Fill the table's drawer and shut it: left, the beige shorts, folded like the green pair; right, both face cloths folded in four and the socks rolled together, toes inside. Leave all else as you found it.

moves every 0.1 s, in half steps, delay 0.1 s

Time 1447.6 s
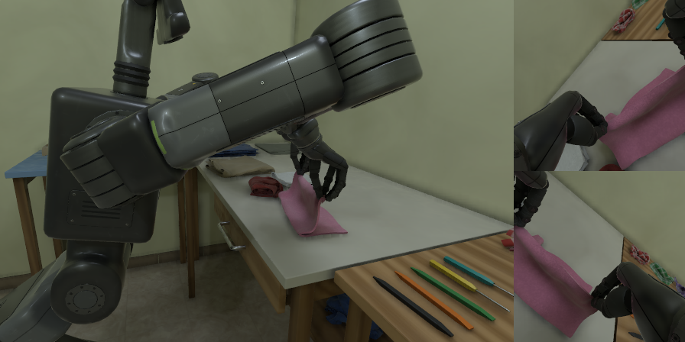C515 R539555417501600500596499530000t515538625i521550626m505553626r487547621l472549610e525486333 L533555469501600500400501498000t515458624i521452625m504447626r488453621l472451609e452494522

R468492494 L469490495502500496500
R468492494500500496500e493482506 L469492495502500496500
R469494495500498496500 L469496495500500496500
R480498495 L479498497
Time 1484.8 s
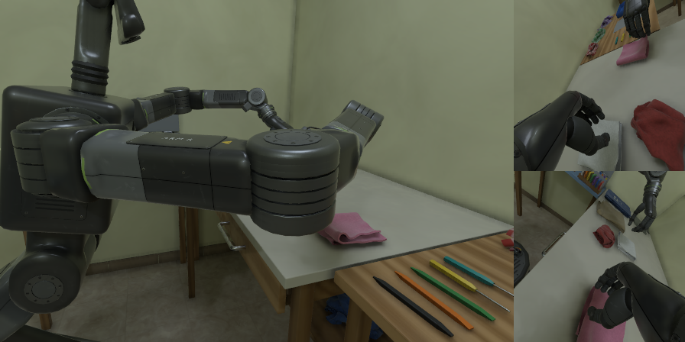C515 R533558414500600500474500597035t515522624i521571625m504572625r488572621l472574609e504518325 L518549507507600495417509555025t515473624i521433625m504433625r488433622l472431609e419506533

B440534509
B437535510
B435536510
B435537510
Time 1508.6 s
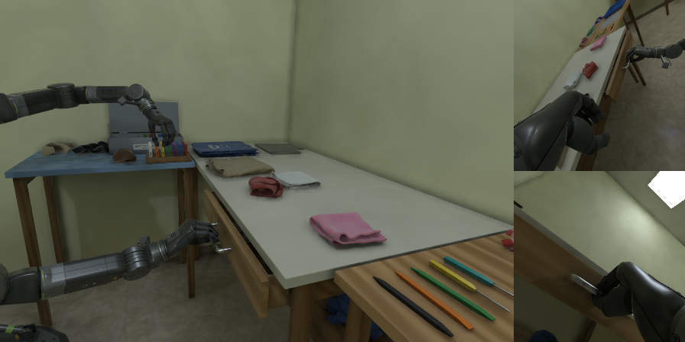C515 R469601445586534537531406514000t516543623i521552626m505547623r488549621l473558609e361595373 L403550537508600495412509546025t515473624i521433625m504433625r488433622l472431609e302507553

R481498489
R477498487
R472498485
R468498483
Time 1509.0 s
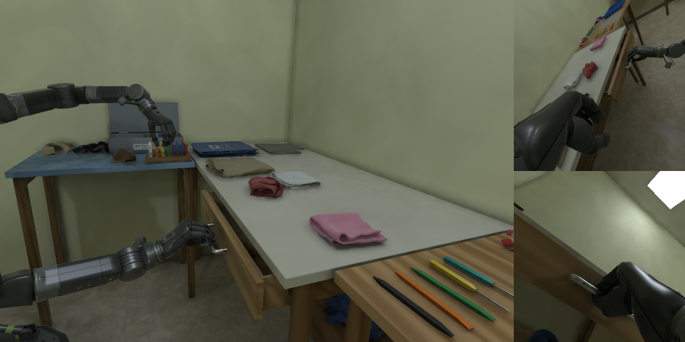C515 R466601444586534537531406514000t516544623i521553626m505547623r488549621l473558609e358596372 L403550537508600495412509546025t515473624i521433625m504433625r488433622l472431609e302507553

R467498481
R467498481
R465498480
R465498480
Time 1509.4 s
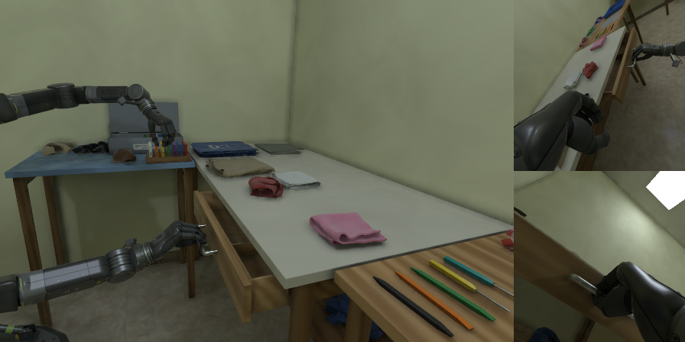C515 R459601441586534538531406514000t516544623i521553626m505547623r488549621l473558609e352599369 L403549537508600495412509546025t515473624i521433625m504433625r488433622l472431609e302507553

R465498480
R466498478
R466498478
R466498478
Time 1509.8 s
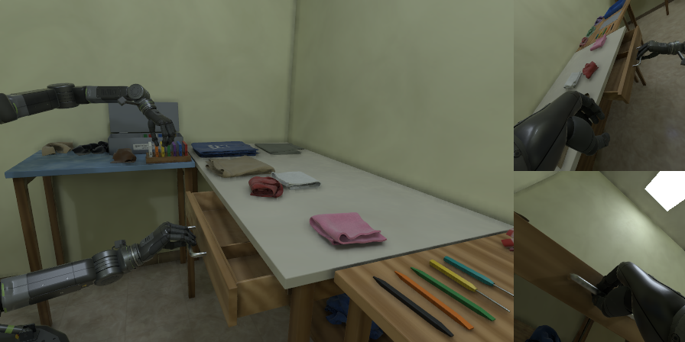C515 R452601439586535538531406514000t516544623i521553626m505547623r488549621l473558609e345600366 L403549537508600495412509546025t515473624i521433625m504433625r488433622l472431609e302506553

R466498478
R466498478
R467498476
R467498476
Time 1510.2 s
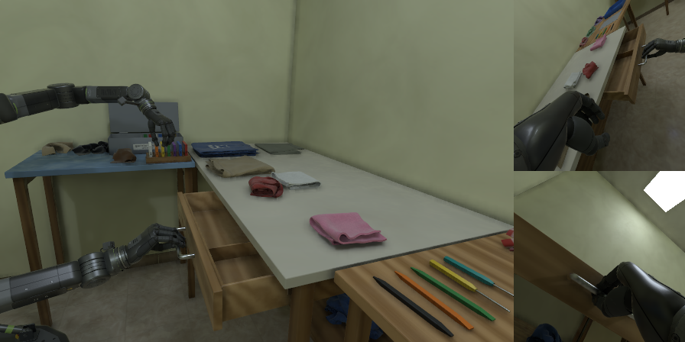C515 R445601436586535538532406514000t516544623i521553626m505547623r488548621l473558609e338601363 L403549537508600495412509546025t515473624i521433625m504433625r488433622l472431609e302506553

R466496478
R465496480500502500500
R465496480
R464496477
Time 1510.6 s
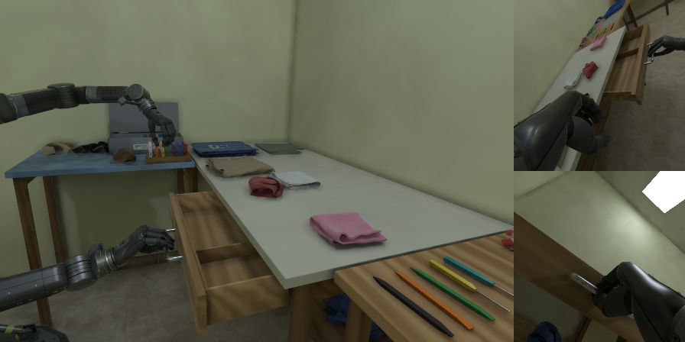C515 R439601433586535537532406514000t516544623i521553626m505547623r488548621l473558609e331602360 L403550537508600495412509546025t515473624i521433625m504433625r488433622l472431609e302507553

R464496477501504498500
R465496480
R469496481
R473496481
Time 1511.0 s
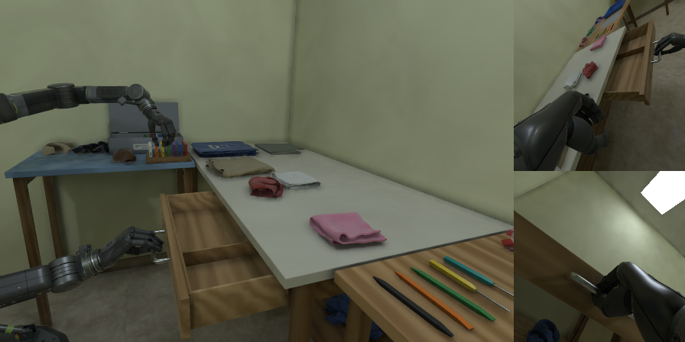C515 R431601430587535536532406514000t516544623i521553626m505547623r488548621l473558609e324601357 L403549537508600495412509546025t515473624i521433625m504433625r488433622l472431609e302506553

R477496483l500498499
R480496486503502499500t503526486
R482496487
R483496488l500499500
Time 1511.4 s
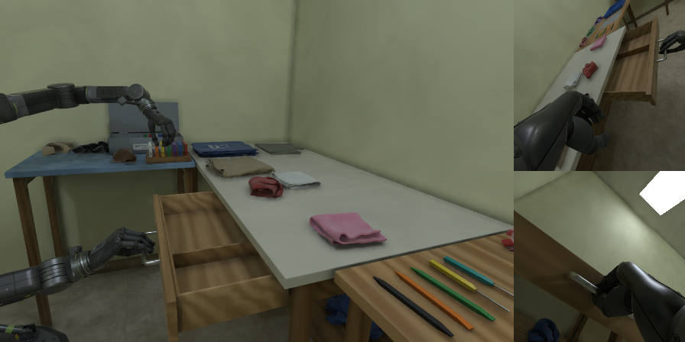C515 R427601428587535536532406513000t516545623i521553626m505547623r488548621l473558609e319601355 L403549537508600495412509546025t515473624i521433625m504433625r488433622l472431609e302507553

hold
R497496492
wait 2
R499496493
R493496490
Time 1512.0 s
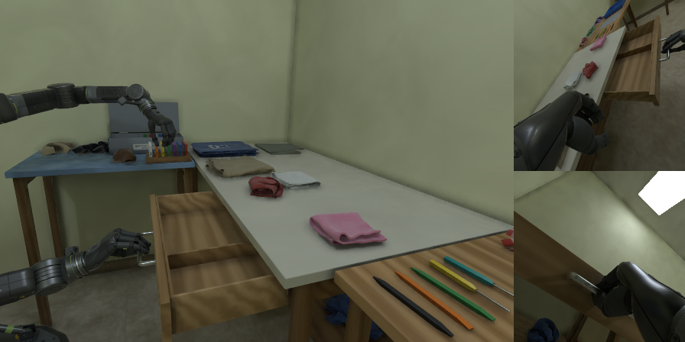C515 R425602427587534535532406513000t516545623i521553626m505547623r488547621l473559609e318600354 L403550537508600495412509546025t515473624i521433625m504433625r488433622l472431609e302507553

R490496489
R487496490
R487496490
R487496490
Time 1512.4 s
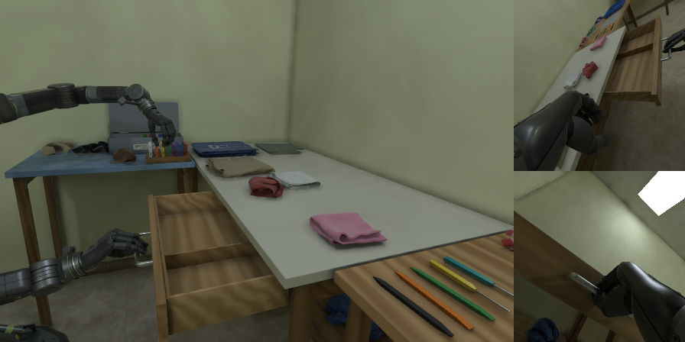C515 R423602426587534535532406513000t516545623i521553626m505547623r488548621l473559609e316600353 L403550537508600495412509546025t515473624i521433625m504433625r488433622l472431609e302507553

R487496490
R487496490
R488496488
R488496488
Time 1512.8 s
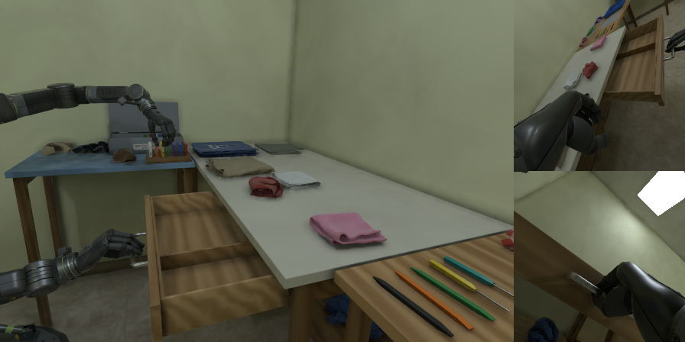C515 R420602425587534535532406513000t516545623i521553626m505547623r488548621l473559609e314599352 L403549537508600495412509546025t515473624i521433625m504433625r488433622l472431609e302507553

R487496490
R487496490
R487496490
R489496491
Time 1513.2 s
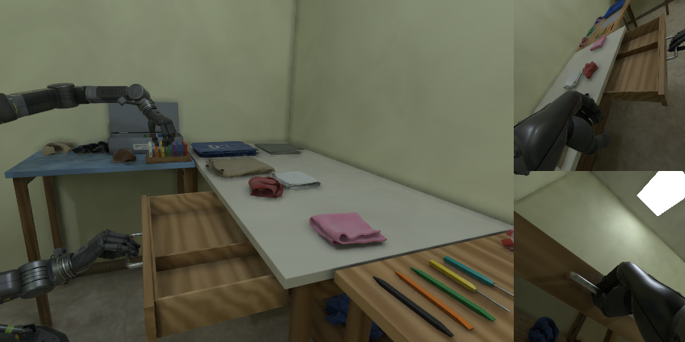C515 R418602425587534535532406513000t516545623i521553626m505547623r488547621l473559609e312599351 L403549537508600495412509546025t515473624i521433625m504433625r488433622l472431609e302507553

R487496490
R487496490
R487496490
R487496490
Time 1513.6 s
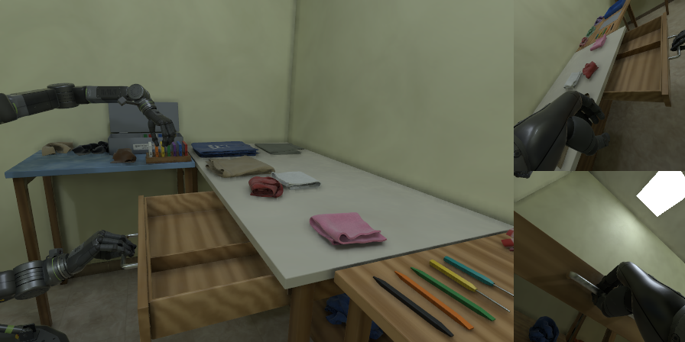C515 R416602424587534535532406513000t516545623i521553626m505547623r488547621l473559609e311598350 L403550537508600495412509546025t515473624i521433625m504433625r488433622l472431609e302507553

R487496490
R487496490
R487496490
R487496490
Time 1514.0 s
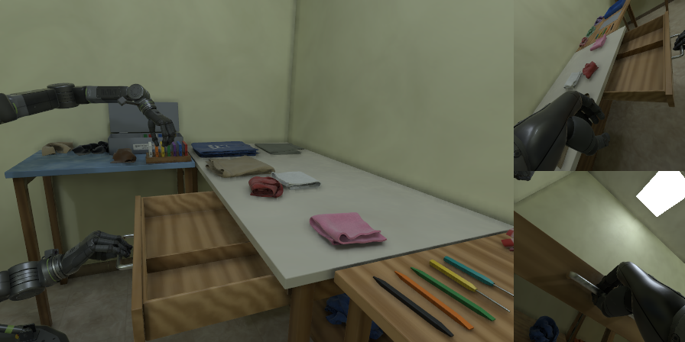C515 R413602423587534535532406513000t516545623i521553626m505547623r488547621l473559609e309597348 L403550537508600495412509546025t515473624i521433625m504433625r488433622l472431609e302507553

R487496490
R488496488
R488496488
R489496491
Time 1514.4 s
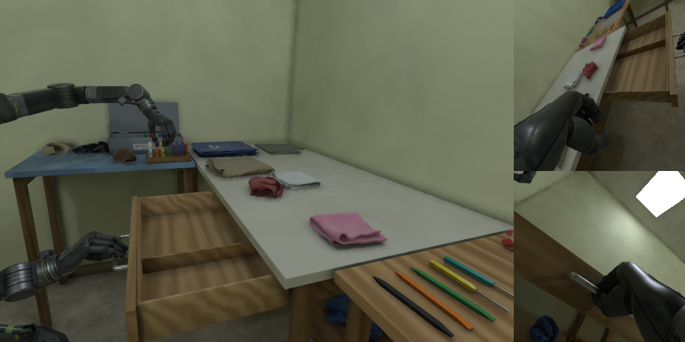C515 R411602422587534535532406513000t516545622i521553626m505547623r488547621l473559609e307596347 L403550537508600495412509546025t515473624i521433625m504433625r488433622l472431609e302507553

R489496491
R487496490
R487496490
R487496490
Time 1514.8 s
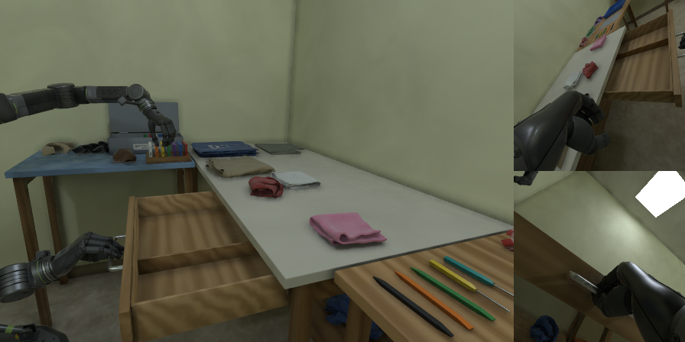C515 R409602421587534535532406513000t516545622i521553626m505547623r488547621l473559609e305596346 L403550537508600495412509546025t515473624i521433625m504433625r488433622l472431609e302507553

R487496490
R487496490
R487496490
R487496490
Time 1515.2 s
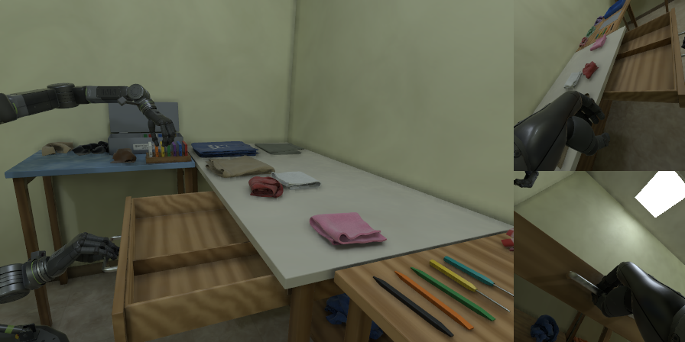C515 R406602420587534535532406513000t516545622i521553626m505547623r488547621l473559609e304595344 L403549537508600495412509546025t515473624i521433625m504433625r488433622l472431609e302507553

R487496490
R487496490
R487496490
R487496490
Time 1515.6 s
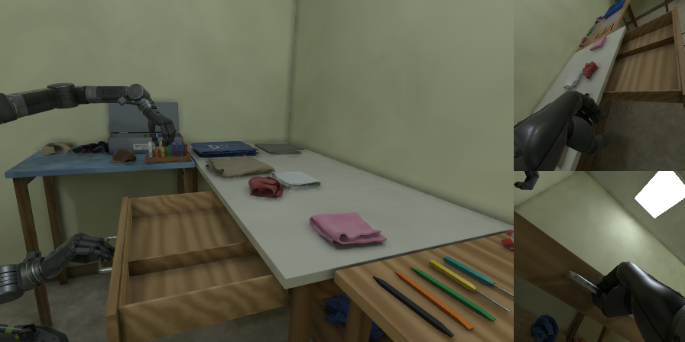C515 R404602419587534535532406513000t516545622i521553626m505547623r488547621l473559609e302593343 L403550537508600495412509546025t515473624i521433625m504433625r488433622l472431609e302507553

R487496490
R489496491
R487496490
R487496490
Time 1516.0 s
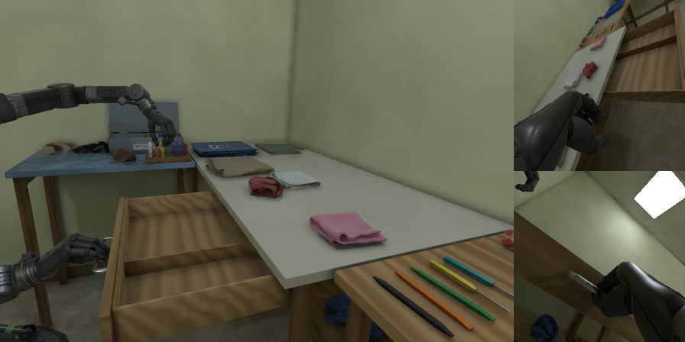C515 R402602418587534535532406513000t516545622i521553626m505547623r488547621l473559609e300592342 L403549537508600495412509546025t515473624i521433625m504433625r488433622l472431609e302507553

R487496490
R489496491
hold
hold
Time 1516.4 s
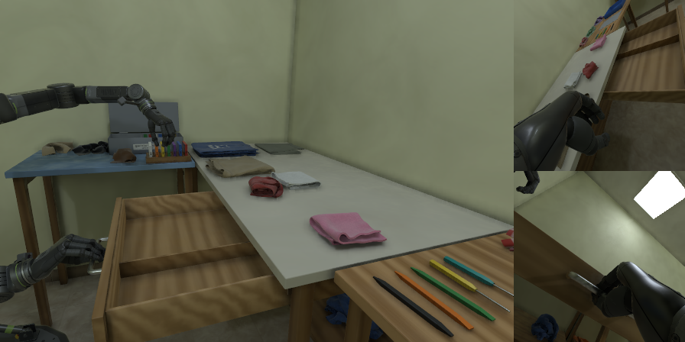C515 R400602417587534535532406513000t516545622i521553626m505547623r488547621l473559609e299591341 L403549537508600495412509546025t515473624i521433625m504433625r488433622l472431609e302507553

Rl500498499
hold
R499494493t502519491i499486494m500497498l500499500
Rt500506498i500496499m500499500r500499500
Rt500499500i500501500m500501500r500501500l500501500
R498492495t500499500i499501500m500501500r500502500l500502500
Rt500499500i499502500m500502500r500503500l500503500
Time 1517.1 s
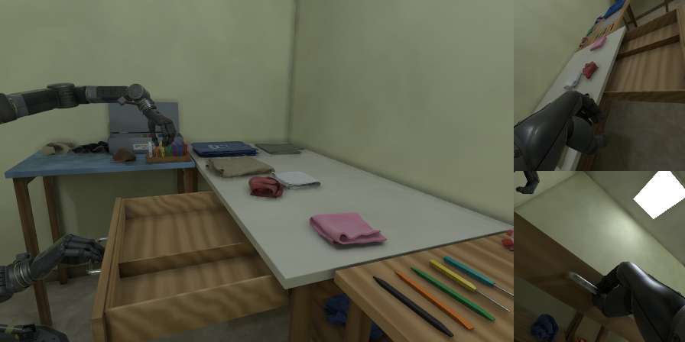C515 R400601417587534535532406513000t517542623i522554626m505548624r488548621l473559609e298591340 L403549537508600495412509546025t515473624i521433625m504433625r488433622l472431609e302507553

R499494497t500499499m500503500r500503500l500503500
R501494498t499495499i500509500m500507500r500508500l500506500
R501494498t498486500i500510499m500511500r500513501l500510500
R498494499t498478500i500517500m499515501r500517501l500513500
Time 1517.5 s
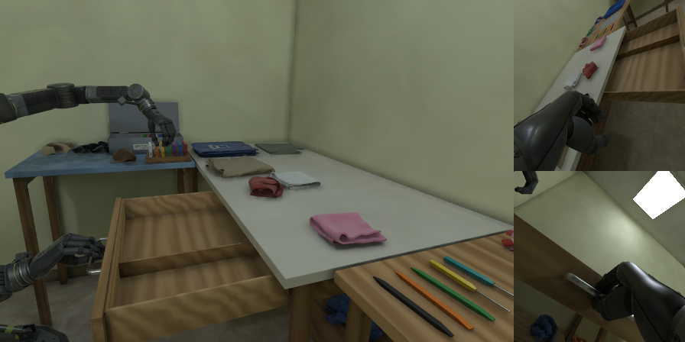C515 R400600416587534535532406513004t517537623i521559626m505553623r488554621l473565609e298591340 L403549537508600495412509546025t515473624i521433625m504433625r488433622l472431609e302507553

R498496499t499481501i500513500m499518502l500512500
R501496498t500492501r500510500l499506500
R501496498i500502499m499508501r499507500
Rl500499500
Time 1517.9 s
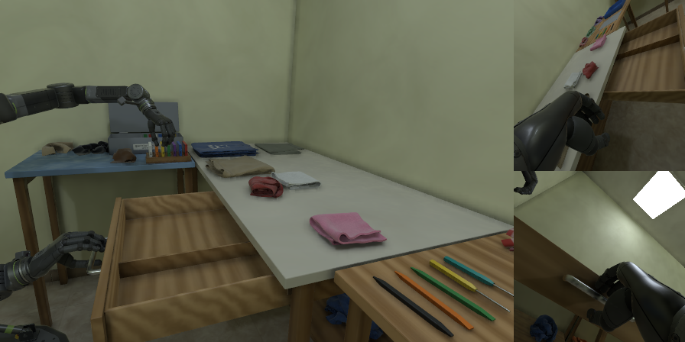C515 R399600417587534535532406513040t515518624i521573626m504572625r488571622l473577609e298591340 L403549537508600495412509546025t515473624i521433625m504433625r488433622l472431609e302507553

Rm500501500
R501498498r500501500
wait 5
Re478500523
Re464500541
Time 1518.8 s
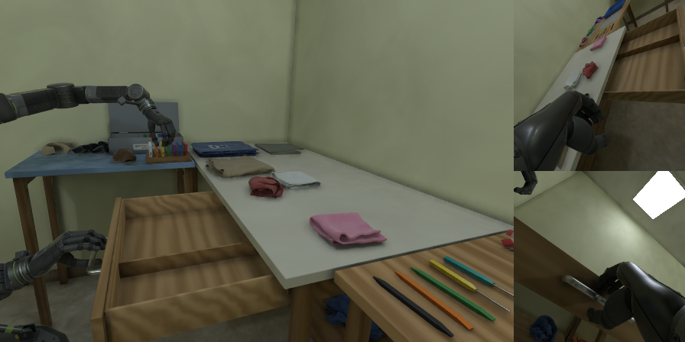C515 R399599417587534535532406513040t515519624i521574625m504574626r487575622l473576609e298591340 L403549537508600495412509546025t515473624i521433625m504433625r488433622l472431609e302507553

Re461500546
Re465498543
Re470498541
R497498497e474496534
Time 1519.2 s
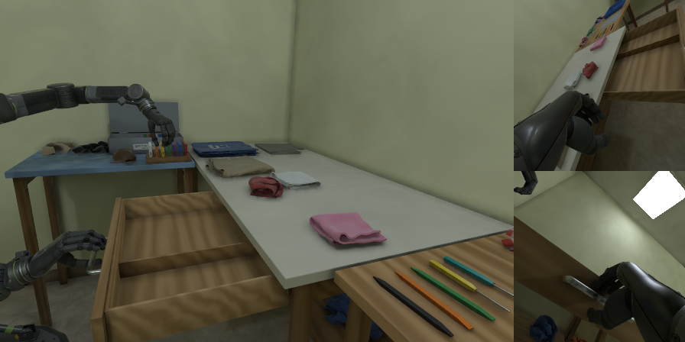C515 R399599417587534535532406513040t515519624i521574625m504574626r487575622l473576609e290591349 L403549537508600495412509546025t515473624i521433625m504433625r488433622l472431609e302507553

R484498493e474490514
R471498487
R467496485
R473494488
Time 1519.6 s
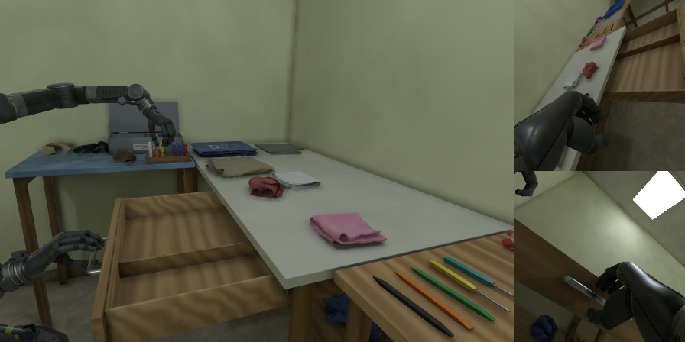C515 R396599415587534535532406513040t515519624i521574625m504574626r487575622l473576609e285589352 L403549537508600495412509546025t515473624i521433625m504433625r488433622l472431609e302507553

R480494491
R485494493
R491488496
R496480498
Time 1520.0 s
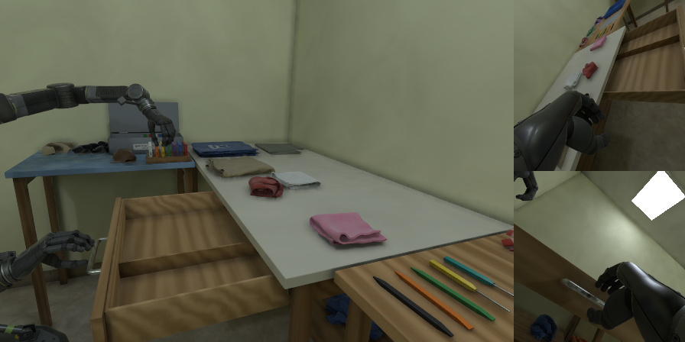C515 R392598413587534535532406513040t515519624i521574625m504574626r487575622l473576609e281586350 L403549537508600495412509546025t515473624i521433625m504433625r488433622l472431609e302507553

R499470497
R499464497
R499460497
R501460498
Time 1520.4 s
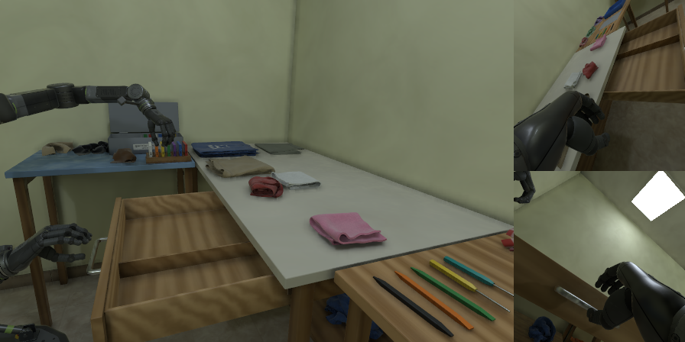C515 R391593413587534535532406513040t515519624i521574625m504574626r487575622l473576609e279584350 L403549537508600495412509546025t515473624i521433625m504433625r488433622l472431609e302507553

R508462501499500502500
R516464503498500504500
R529466509498498504500
R539466511498498504500
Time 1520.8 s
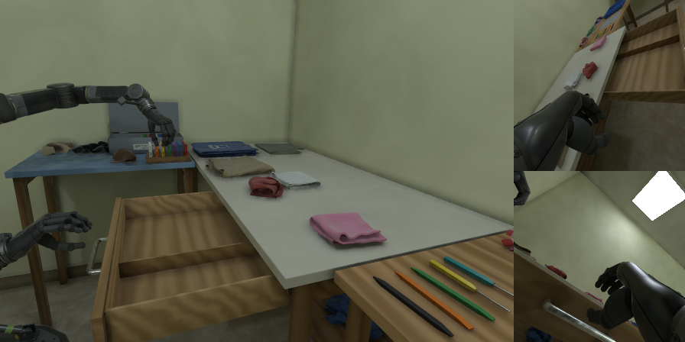C515 R392585414587536535533407513040t515519624i521574625m504574626r487575622l473576609e278584352 L403549537508600495412509546025t515473624i521433625m504433625r488433622l472431609e302507553

R548466515498498504500
R553464518498498505500
R555466519
R555468519498498505500 L501498498500498500500
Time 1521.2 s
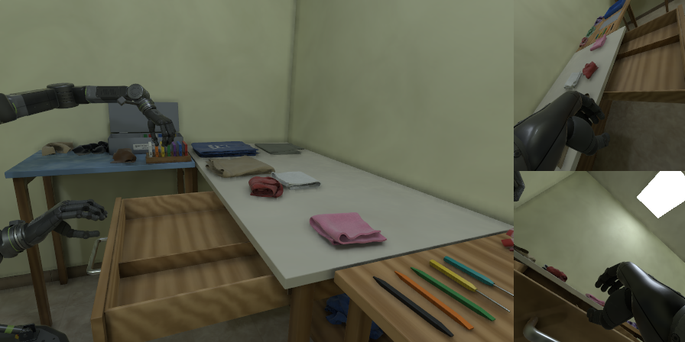C515 R402579417585539536536408516040t515519624i521574625m504574626r487575622l473576609e285590359 L403549537508600495412509546025t515473624i521433625m504433625r488433622l472431609e302507553

R556470521497496507500e563534546 L503498493500494500500
R559466525495496511500e576534546 L506496487500488500500
R564468529495496511500e588530549 L511496481500486500500
R568468533494496513500 L513496475502484501500
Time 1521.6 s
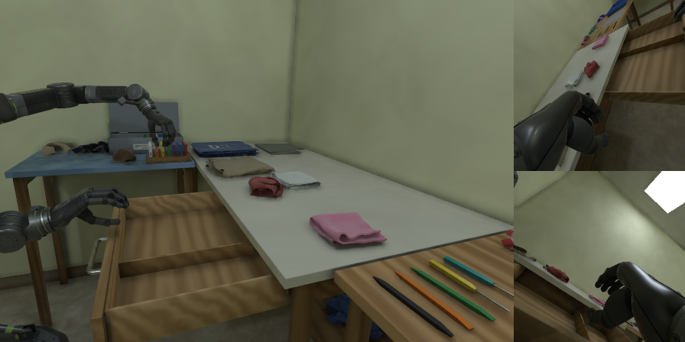C515 R414572422582544537540410519040t515519624i521574625m504574626r487575622l473576609e298598369 L403549536508600496410509542025t515473624i521433625m504433625r488433622l472431609e302506553

R569470536494494513500 L518496471502484501500
R567468537495494511500 L519494467501484498500
R560472536495494511500 L519494467501486498500
R557470535494494513500 L517494468500484500500
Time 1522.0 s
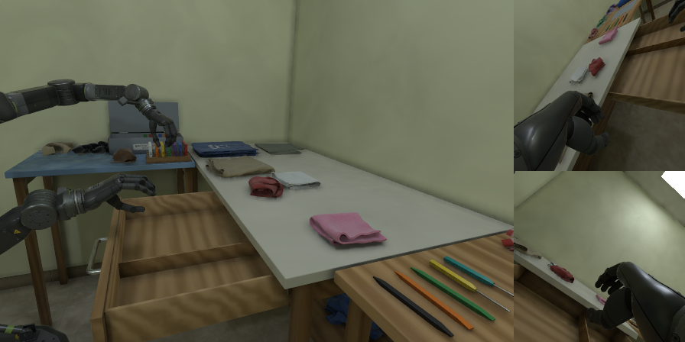C515 R428567430576553538547415524040t515519624i521574625m504574626r487575622l473576609e319602381 L407549531508600497405509531025t515473624i521433625m504433625r488433622l472431609e304503552

R551470532493496516500 L517494468500482500500
R548470530489496519500 L518494466500482500500
R546472530488496521500e595476537 L518496466500482500500e523472484
R546472530488496521500e604472519 L518494464501482498500
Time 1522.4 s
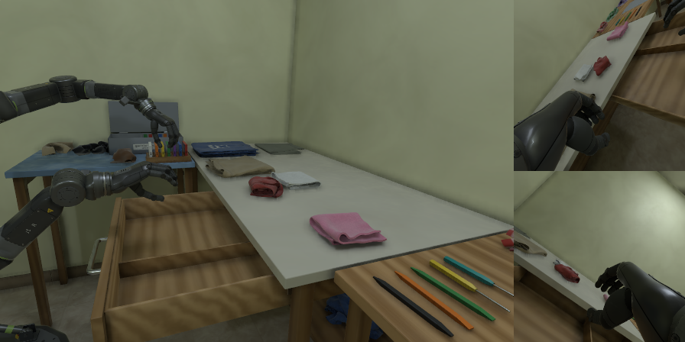C515 R439562438568563537555423531040t515519624i521574625m504574626r487575622l473576609e337600391 L411549525508600498402508520025t515473624i521433625m504433625r488433622l472431609e308500550

R540474527489496519500e601468504 L519496463501480498500
R535474525489496519500e595464499 L517496464500480500500
R525474522488496521500e588462496 L516496465500480500500
R515476520488498521500e579460494 L515496467500482500500
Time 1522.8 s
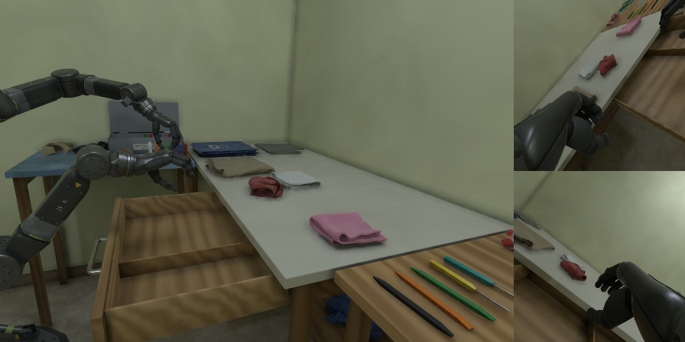C515 R447557444557576533565435539040t515519624i521574625m504574626r487575622l473576609e358593393 L415548518509600499401509506025t515473624i521433625m504433625r488433622l472431609e313494546

R505478518487498523500e574458492 L512498468500484500500
R500478515487498523500e570454492 L511496472501488498500
R497480512487498523500e566452495 L510498474501488498500
R495482511485498524500e563450498 L510498474500488500500
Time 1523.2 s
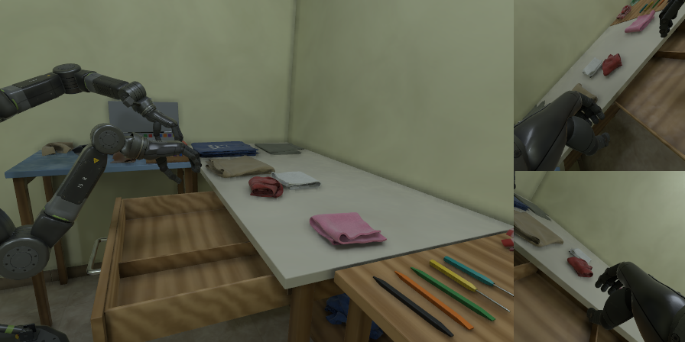C515 R449553448543586526574450545040t515519624i521574625m504574626r487575622l473576609e374584392 L418548512509600500401509494025t515473624i521433625m504433625r488433622l472431609e318490542

R494482513485498524500e560446499 L510498474500488500500
R494482513487498525500e554442498 L511496476501490498500
R492484512487498525500e549442498 L508498477501488498500
R489484510485498524500e545444498 L505498478501488498500
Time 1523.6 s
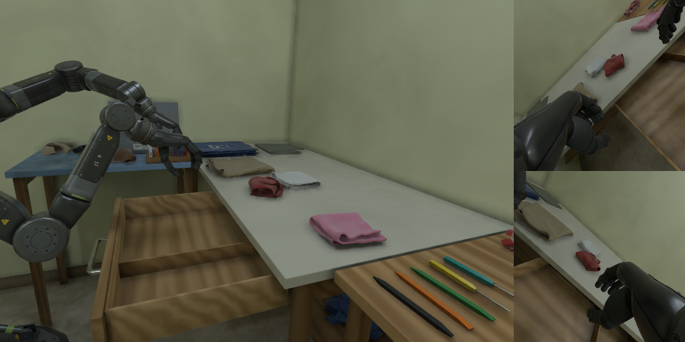C515 R448551451527595517580468551040t515519624i521574625m504574626r487575622l473576609e386574392 L421548508510600501401510486025t515473624i521433625m504433625r488433622l472431609e322488538

R485486509485498524500e541446501 L505498478501488498500
R486488507488498521500e532452501 L505496480500490500500
R491492505492498512500e520470500 L503496488500494500500
R496494500 L500496496
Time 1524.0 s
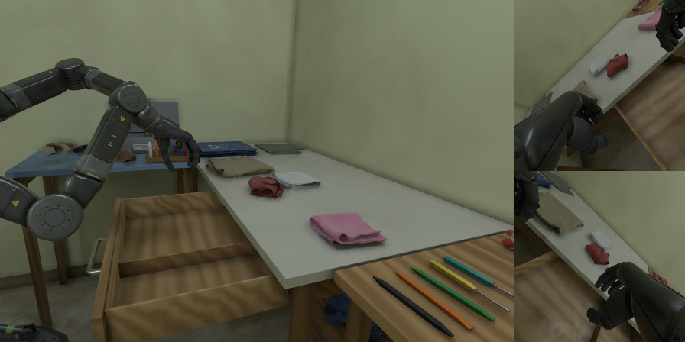C515 R445549452511599507583487554040t515519624i521574625m504574626r487575622l473576609e394563392 L422548504510599502403510478025t515473624i521433625m504433625r488433622l472431609e326486535

hold
R498496499502500501500
hold
hold
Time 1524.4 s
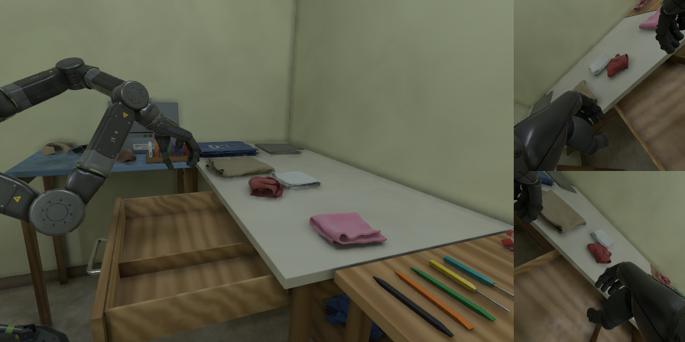C515 R444548453509599506583490555040t515519624i521574625m504574626r487575622l473576609e395561392 L423548503510599502403511477025t515473624i521433625m504433625r488433622l472431609e326486535

Re516484470
Re530468443
Re536456431
Re532450435
